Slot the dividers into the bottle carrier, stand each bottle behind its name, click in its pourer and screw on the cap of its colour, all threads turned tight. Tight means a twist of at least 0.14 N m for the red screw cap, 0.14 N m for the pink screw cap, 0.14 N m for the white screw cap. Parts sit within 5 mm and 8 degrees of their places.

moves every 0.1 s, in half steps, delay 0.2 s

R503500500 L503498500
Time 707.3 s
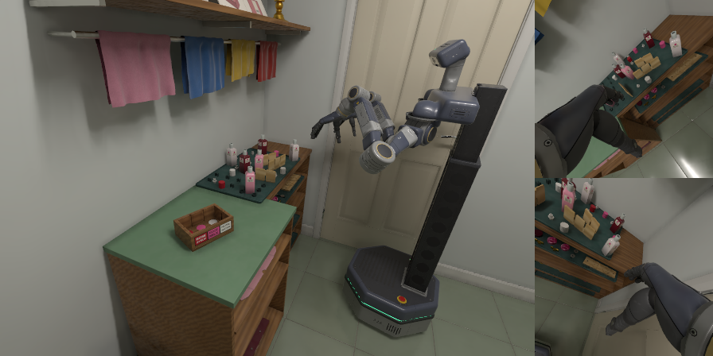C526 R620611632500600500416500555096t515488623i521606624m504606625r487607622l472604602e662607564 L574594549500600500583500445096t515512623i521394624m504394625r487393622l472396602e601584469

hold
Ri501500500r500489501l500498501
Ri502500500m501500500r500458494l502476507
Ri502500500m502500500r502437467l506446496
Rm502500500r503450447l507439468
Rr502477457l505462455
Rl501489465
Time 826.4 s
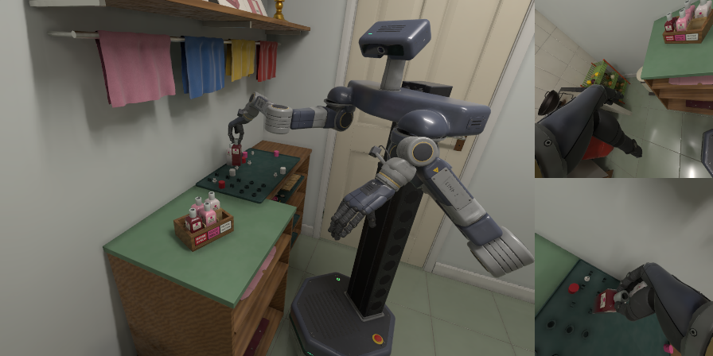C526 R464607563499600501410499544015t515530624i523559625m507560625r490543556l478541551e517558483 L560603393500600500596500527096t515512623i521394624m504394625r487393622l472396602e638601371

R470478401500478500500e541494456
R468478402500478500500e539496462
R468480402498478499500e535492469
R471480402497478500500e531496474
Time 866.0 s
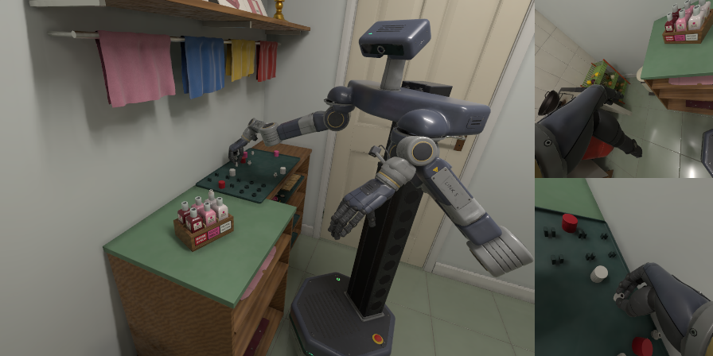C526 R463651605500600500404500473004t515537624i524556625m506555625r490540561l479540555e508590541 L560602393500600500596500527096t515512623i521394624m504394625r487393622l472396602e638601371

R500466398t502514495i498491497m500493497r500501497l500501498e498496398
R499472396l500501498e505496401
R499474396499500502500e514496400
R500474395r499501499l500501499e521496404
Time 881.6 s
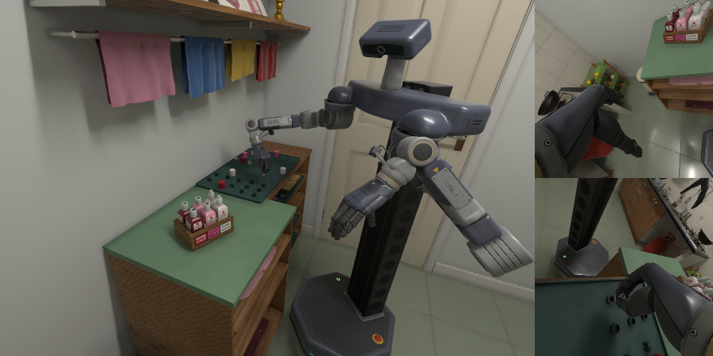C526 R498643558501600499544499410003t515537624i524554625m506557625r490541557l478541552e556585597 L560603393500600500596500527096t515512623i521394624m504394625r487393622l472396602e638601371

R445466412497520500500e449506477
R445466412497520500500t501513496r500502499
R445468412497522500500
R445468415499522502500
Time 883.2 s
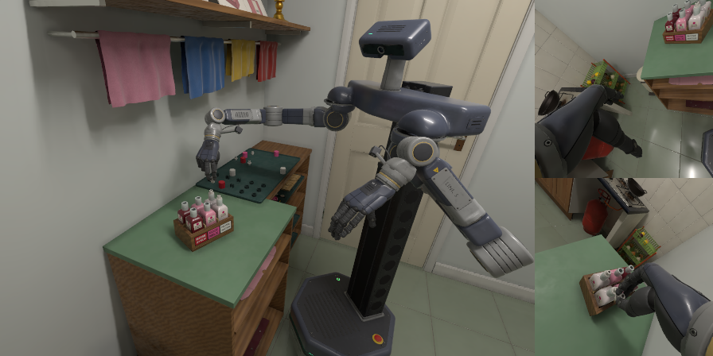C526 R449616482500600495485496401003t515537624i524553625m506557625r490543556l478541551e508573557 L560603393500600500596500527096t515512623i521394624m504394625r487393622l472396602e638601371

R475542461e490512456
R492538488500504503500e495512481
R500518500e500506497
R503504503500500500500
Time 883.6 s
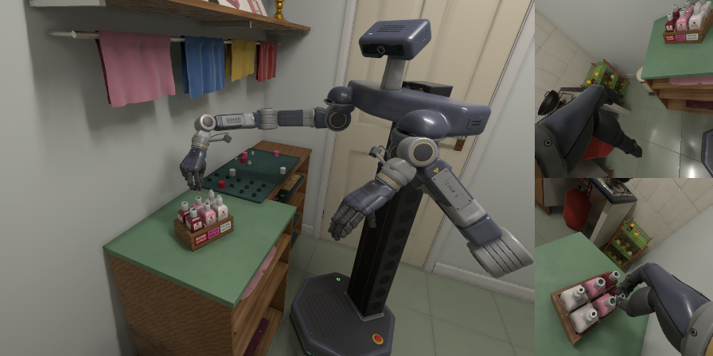C526 R441623469499600496475496403003t515537624i524553625m506557625r490543556l478541551e505574546 L560603392500600500596500527096t515512623i521394624m504394625r487393622l472396602e638601371

hold
hold
R503502505497500503500
R505506509496500505500
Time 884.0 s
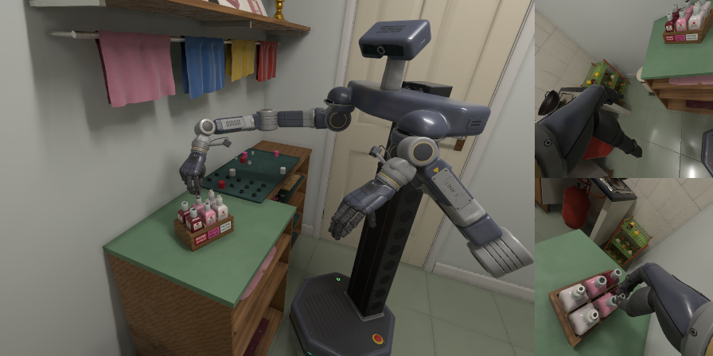C526 R441623469499600496475496403003t515537624i524553625m506557625r490543556l478541551e505574546 L560603393500600500596500527096t515512623i521394624m504394625r487393622l472396602e638601370

R504508508
R503510503
R503516500
R502522501
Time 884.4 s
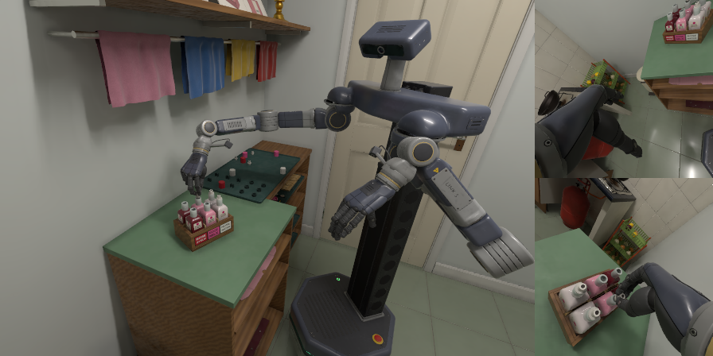C526 R441625470497600494475494403003t515537624i524553625m506557625r490543556l478541551e506576548 L560603393500600500596500527096t515512623i521394624m504394625r487393622l472396602e638601370

R503528503
R502534504
R502542504
R500550503
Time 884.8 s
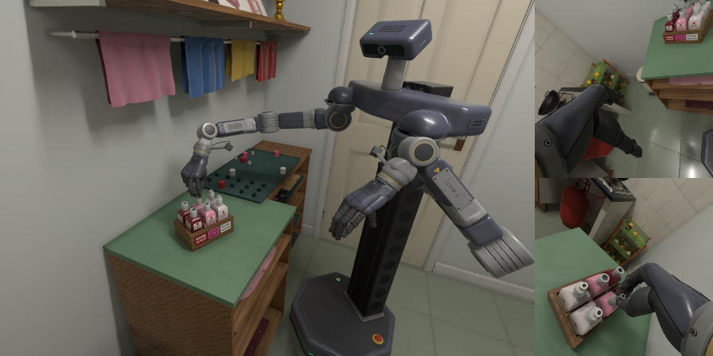C526 R441627470496600493475493403002t515537624i523553625m506557624r490543556l478541551e506578548 L561602393500600500596500527096t515512623i521394624m504394625r487393622l472396602e638601370

R502546504
R502546504
R500526503
R500506503
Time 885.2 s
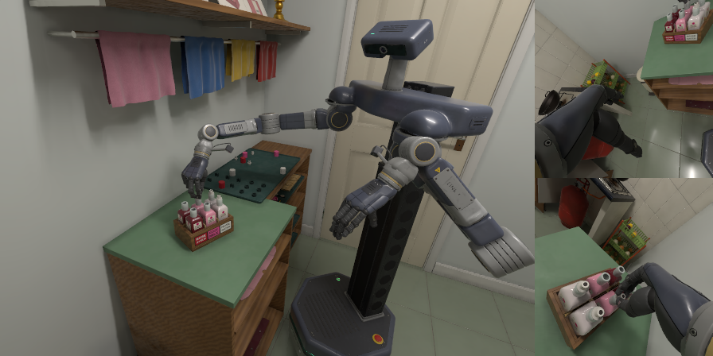C526 R441628470495600493475492404002t515537624i523553625m506557624r490543556l478541551e506579547 L561602393500600500596500527096t515512623i521394624m504394625r487393622l472396602e638601370

R500502503e499490502
hold
R505502504
hold
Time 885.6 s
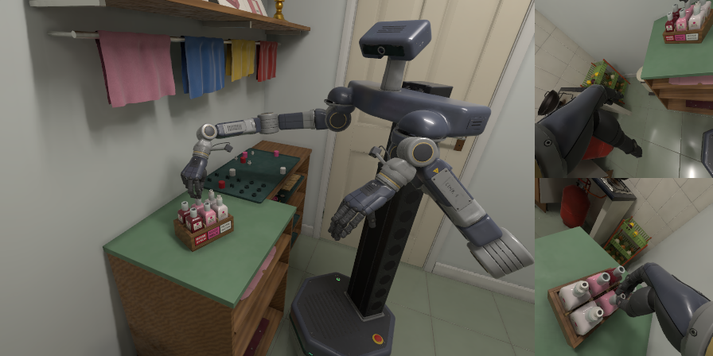C526 R441628470497600494475494403003t515537624i524553625m506557624r490543556l478541551e506578548 L560603392500600500596500527096t515512623i521394624m504394625r487393622l472396602e638601370

hold
Rt501510497i499495498m500495498
Rt500503499i500498499m500498499
Rt500499500i500501500m500501500
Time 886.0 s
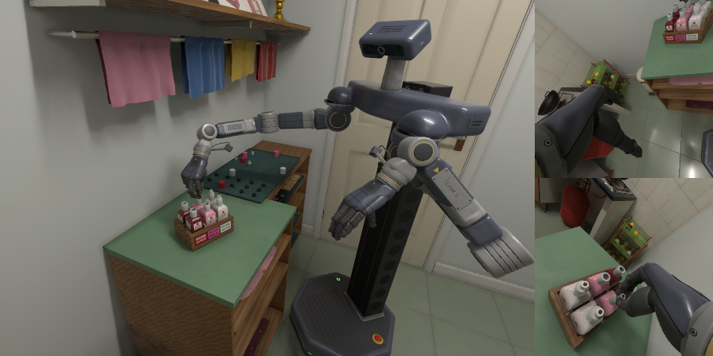C526 R441628470497600494475494403003t515537624i524553625m506557624r490543556l478541551e506578548 L560603392500600500596500527096t515512623i521394624m504394625r487393622l472396602e638601370

Rt500498500i500502500m500502500
Rt500497500i500504500m500504500
Rt500496500i500505500m500505500
Rt500490500i501513500m500511501r500498504l500500503
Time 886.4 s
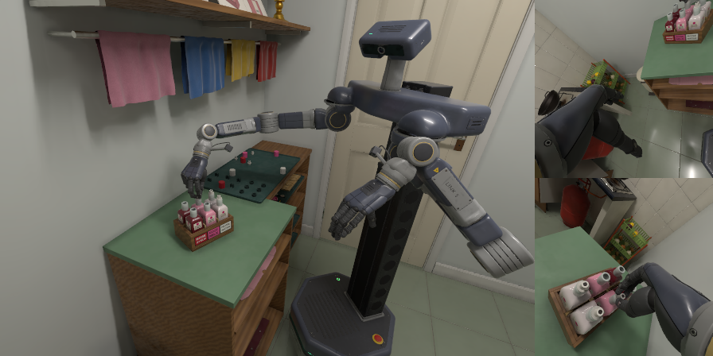C526 R441628470497600494475494403006t515536624i524555625m506558624r490543556l478541551e506578548 L560603392500600500596500527096t515512623i521394624m504394625r487393622l472396602e638601370

Ri500514499m500512501l500499503
Rt500495500i499508500m500512502r500498507l501498506
Rt500499500i499501500m500507501r500500504
R502494501m500498501r500500504l500500503
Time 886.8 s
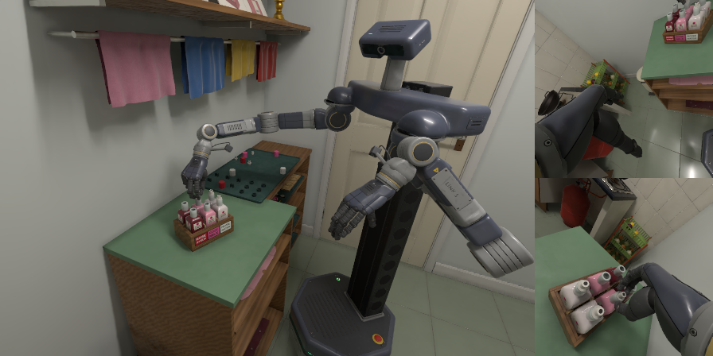C526 R441628470497600494475494403027t515527624i524568625m506569624r490541559l478541554e506578548 L560603393500600500596500527096t515512623i521394624m504394625r487393622l472396602e638601370

R504476508500504500500m500495500r500500502l500500502
R505456519500510500500r500500502l500500502
R512454548500526500500
R521464579500542500500m500499500r500499501e536472593
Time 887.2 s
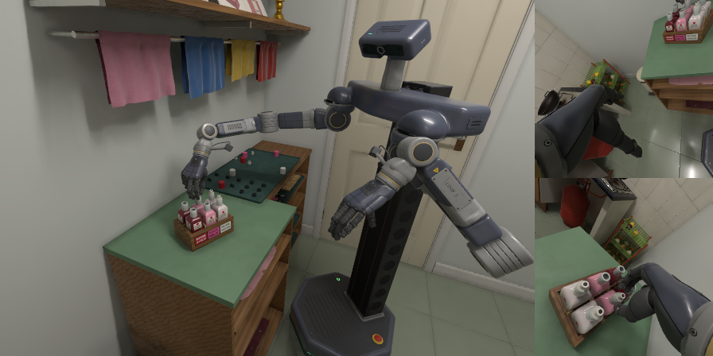C526 R441625471497600495473494404026t515526624i523567625m506569625r490541564l478540558e506575551 L560603392500600500596500527096t515512623i521394624m504394625r487393622l472396602e638601370

R527486597499550502500r500499501e550472604
R529506601499554502500e554476592
R528518599500556497500e555478578
R526522598500554497500e554474567 Le499496494
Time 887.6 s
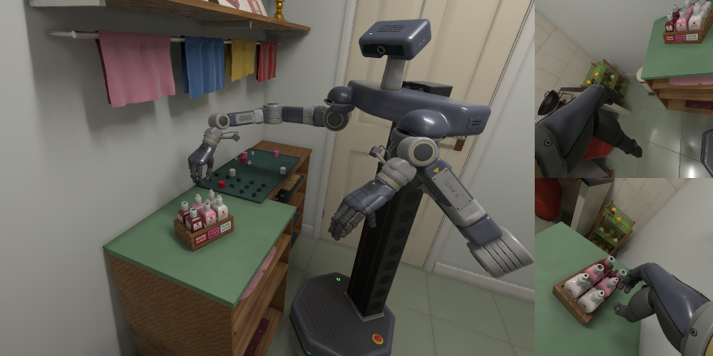C526 R446620488495600496444494417026t515526624i523567625m506567625r490540566l478539559e516570572 L560603393500600500596500527096t515512623i521394624m504394625r487393622l472396602e638601371

R527524597500554497500
R527522597500556497500
R526522598501556498500
R525524600501556498500e549496535
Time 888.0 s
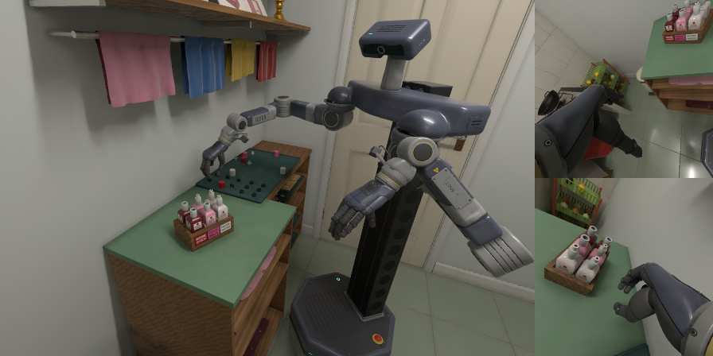C526 R452625513495600498413494452026t515526624i523567625m506567625r490540566l478539559e529565586 L560603393500600500596500527096t515512623i521394624m504394625r487393622l472396602e638601370

R525524600500556497500e548502533
R526524598500554497500e545512526
R526524598500554497500e544514525
R525522600501556498500
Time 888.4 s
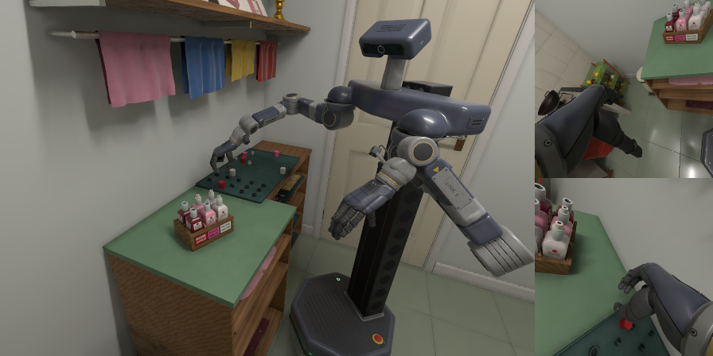C526 R457631535496600500400496492026t515526624i523567625m506567625r490540566l478539559e540566594 L560603393500600500596500527096t515512623i521394624m504394625r487393622l472396602e638601371

R526522598501556498500
R526522598498554499500
R526524598498554499500e532516511
R525524600500554497500e525510507
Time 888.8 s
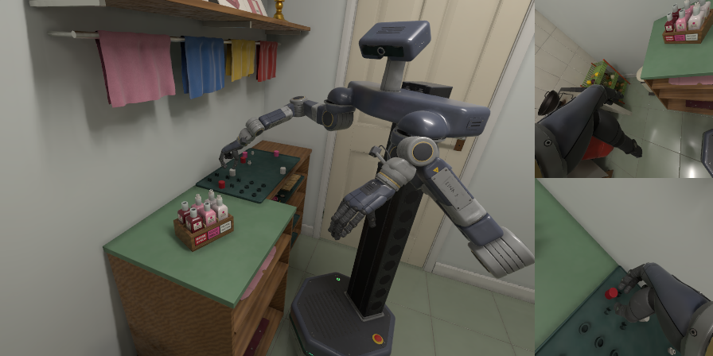C526 R462635554497600501404497528026t515526624i523567625m506567625r490540566l478539559e549571598 L560602393500600500596500527096t515512623i521394624m504394625r487393622l472396602e638601370

R525524600500554497500e523514506
R526524598500554497500e522520505
R526522598500554500500e516516503
R526522598500556500500e512514502
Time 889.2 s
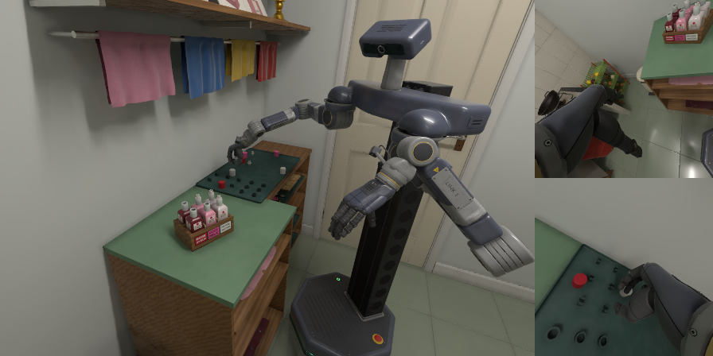C526 R467641577499600501424499565026t515526624i523567625m506567625r490540566l478539559e555574599 L560603393500600500596500527096t515512623i521394624m504394625r487393622l472396602e638601371

R528524599500556500500e506514499
R525522600498554499500e504516498
R526522598498554499500e498518496
R526524598500554500500e489516494
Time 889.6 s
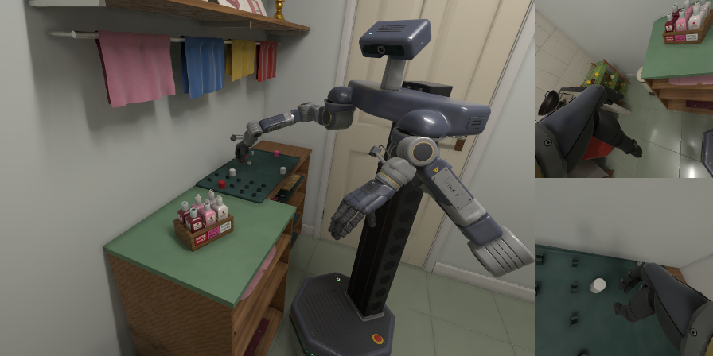C526 R473646599500600500458499591026t515526624i523567625m506567625r490540566l478539559e557577600 L560602393500600500596500527096t515512623i521394624m504394625r487393622l472396602e638601370

R526522598503554500500e483514492
R526520593503552500500e478516490
R521518573500542500500e478514490
R514512553500528500500e483508492
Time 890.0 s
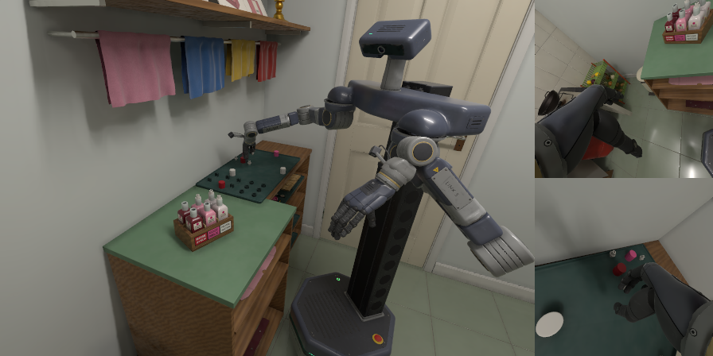C526 R478651621500600500498500600026t515526624i523567625m506567625r490540566l478539559e554581598 L560602393500600500596500527096t515512623i521394624m504394625r487393622l472396602e638601371

R509504528502514501500
hold
hold
hold
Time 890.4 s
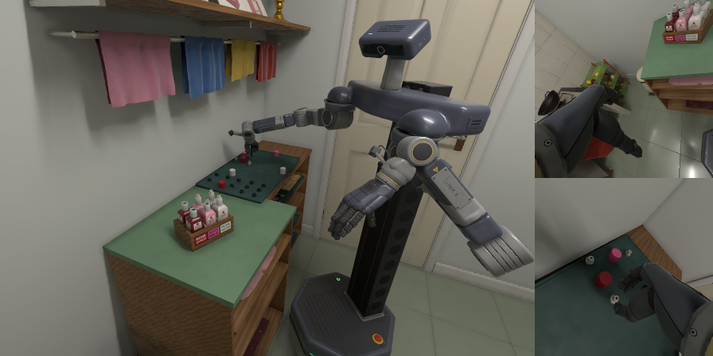C526 R480654630500600500516500599026t515526624i523567625m506567625r490540566l478539559e552582597 L560602393500600500596500527096t515512623i521394624m504394625r487393622l472396602e638601370

R502510501
R503524503
R503528503
R503524503
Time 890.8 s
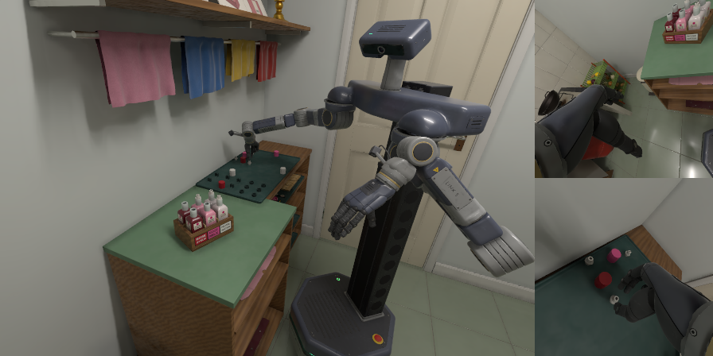C526 R480657631500600500516500599026t515526624i523567625m506567625r490540566l478539559e552584596 L560602393500600500596500527096t515512623i521394624m504394625r487393622l472396602e638601370

R503514500500500500500
R501504498
hold
hold
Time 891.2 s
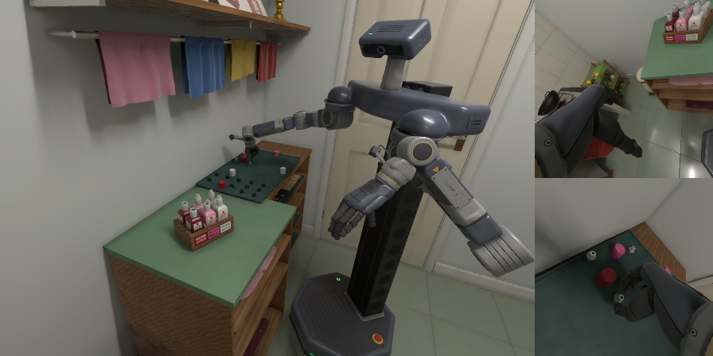C526 R481660631500600500516500599026t515526624i523567625m506567625r490540566l478539559e551586595 L560602393500600500596500527096t515512623i521394624m504394625r487393622l472396602e638601370

hold
hold
R503496500
hold
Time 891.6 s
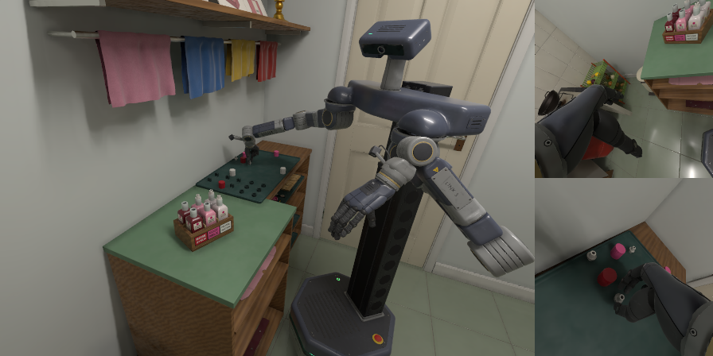C526 R481660631500600500516500599026t515526624i523567625m506567625r490540566l478539559e551586595 L560602393500600500596500527096t515512623i521394624m504394625r487393622l472396602e638601370

hold
R503498500
hold
hold
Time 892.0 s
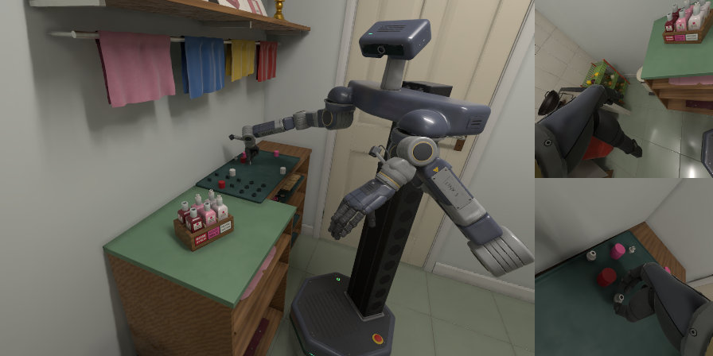C526 R481660631500600500516500599026t515526624i523567625m506567625r490540566l478539559e552586596 L560602393500600500596500527096t515512623i521394624m504394625r487393622l472396602e638601370

Rt500504500i500496500m500495500
hold
Rt500504500m500495500
Rt500504500i500496500m500495500
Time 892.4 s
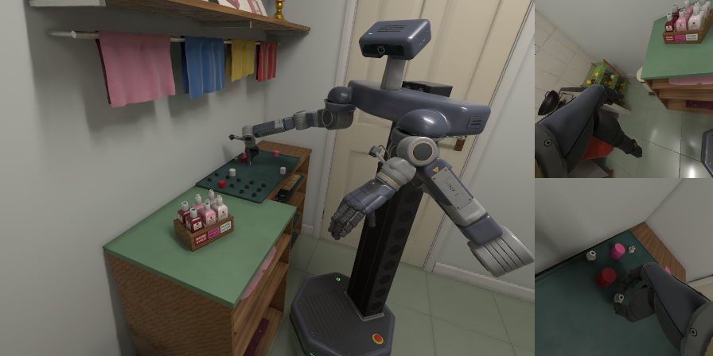C526 R481660631500600500516500599022t515528624i523565625m506565625r490540566l478539559e552586596 L560602393500600500596500527096t515512623i521394624m504394625r487393622l472396602e638601370

Rm500495500
Rt500503500i500496500m500495500
Rt500504500i500496500m500495500
Ri500496500m500495500
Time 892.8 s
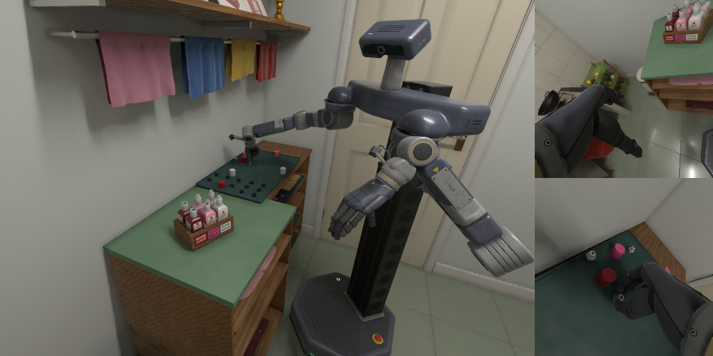C526 R481660631500600500516500599012t515533624i523561625m506558625r490540566l478539559e552586596 L560602393500600500596500527096t515512623i521394624m504394625r487393622l472396602e638601370

Rt499502500i500496500m500494499
Rt499499500i500496500m500500499
Ri500496500
Ri500495500
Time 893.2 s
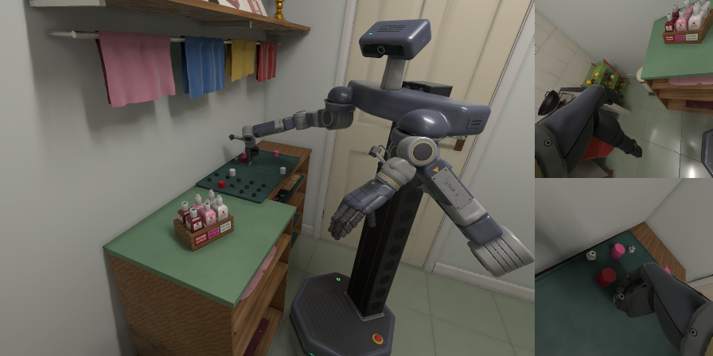C526 R481660631500600500516500599006t515534625i524556625m506554626r490540566l478539559e552586596 L560602393500600500596500527096t515512623i521394624m504394625r487393622l472396602e638601370

Rt500505499i500500499m500498500
Rt501510498i499498499m500495499r500500498l501500499
Ri499500499m500496499r500500497l501500497
Ri499497499m500495498
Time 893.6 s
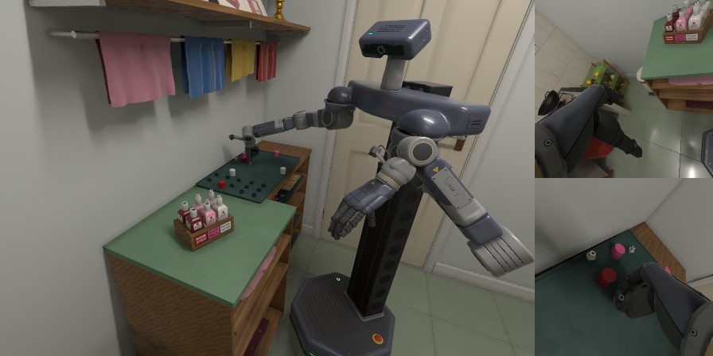C526 R481660631500600500516500599006t515534625i524554625m506555625r490540566l478539559e552586596 L560602393500600500596500527096t515512623i521394624m504394625r487393622l472396602e638601370

R501490493t501509497i499495498m500495497r500500497l501500497
R498474480500498500500m500494497r500500497
R494462457500494500500t501510497l500500498e504476508
R489458427500490500500r500500497l500500498
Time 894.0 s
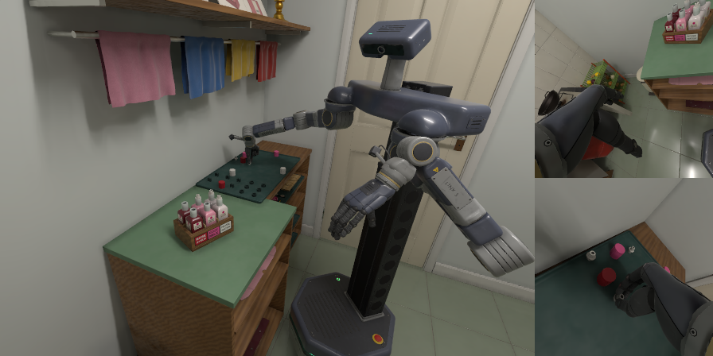C526 R481659630500600500516500599004t515535624i524554625m506555625r490540562l479540556e552585596 L560602393500600500596500527096t515512623i521394624m504394625r487393622l472396602e638601370

R486460409500486500500l500500498
R484464402500486500500t501511496m499494497r500501497l500501498
R484468399500486500500t501512496i499495498m499493497l500501498e478486495
R484470399500486500500t501514495i499494497m499492496
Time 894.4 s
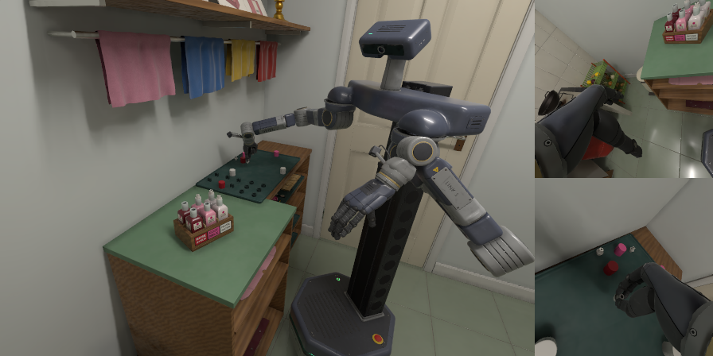C526 R477649611500600501506499600004t515535624i524554625m507555625r490540558l479540553e551581597 L560603393500600500596500527096t515512623i521394624m504394625r487393622l472396602e638601370

R485472401498486499500r499501499l500501499
R484472399500484500500i498494498l500501499
R484472399501484498500t501511497i498495499m500493497r500501499e457492480
R484472399500486500500t501508497i499496499m500494497r500502499e450488475
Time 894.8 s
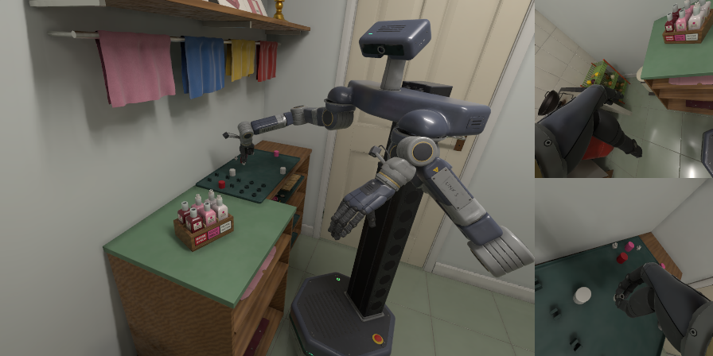C526 R474644591500600501497499600003t516536624i524554624m506554625r490541557l478541552e545580594 L560603393500600500596500527096t515512623i521394624m504394625r487393622l472396602e638601370

R484472399500486500500e449492471
R484474399500486500500t500509497e447492467
R484474399500486500500
R484472399500484500500
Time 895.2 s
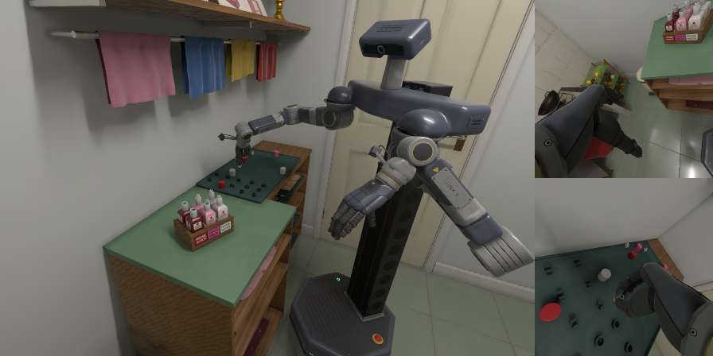C526 R470638569500600502485498599004t516535624i524554625m507554625r490543556l478542551e534577588 L560603393500600500596500527096t515512623i521394624m504394625r487393622l472396602e638601370

R484472399500484500500e445486453
R484472399500486500500e439460445
R485472401502486501500e440440441
R485474401502484501500e443438434
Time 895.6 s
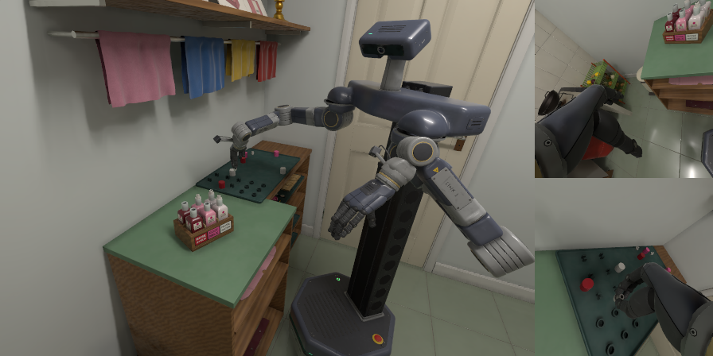C526 R466632547500600502474498596004t516535624i524554625m507554625r490543556l478542551e521573577 L560602393500600500596500527096t515512623i521394624m504394625r487393622l472396602e638601371

R482472401500484500500e450454429
R482472401500486500500e456470424
R485472401500486500500e462466420
R485472401500486500500e469468421
